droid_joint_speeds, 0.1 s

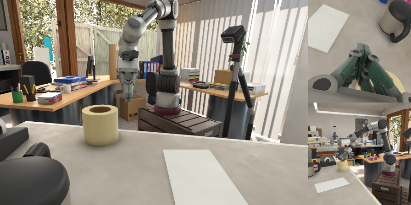R joints -26 9 111 56 30 102, 749 231 1091, 36 64 -68, 88 -48 1, 0. Camera 1059 747 1229, -61 -74 -26, -78 63 4

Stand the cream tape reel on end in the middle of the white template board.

[0.24, -0.12, 0.10, -0.33, 0.15, 0.20, 0.64]
